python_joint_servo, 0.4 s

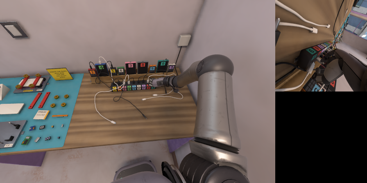R joints 113 30 -3 81 -94 50 -46, 606 -260 907, 88 1 -48, -9 98 -16, 12, tips 14 22 90, 15 56 92, 5 37 63, -8 33 55. Torso joints 820. Base. Head -15 53. Camera 123 -21 1485, 58 -15 -80, -26 -97 0
arm.servo_j([1.964, 0.526, -0.056, 1.406, -1.636, 0.865, -0.794])
arm.gripper.move(0.012)
arm.move_thumb(0.014, 0.022, 0.090)
arm.move_index(0.015, 0.056, 0.092)
arm.move_middle(0.005, 0.037, 0.063)
arm.move_ring(-0.008, 0.033, 0.055)
torso.move(0.820)
base.move(0.000, 0.000, 0.000)
head.move(-0.262, 0.925)

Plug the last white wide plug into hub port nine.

arm.servo_j([2.035, 0.568, -0.051, 1.504, -1.599, 0.822, -0.771])
arm.move_thumb(0.015, 0.021, 0.090)
arm.move_index(0.014, 0.056, 0.092)
arm.move_middle(0.005, 0.036, 0.062)
arm.move_ring(-0.008, 0.034, 0.055)
torso.move(0.819)
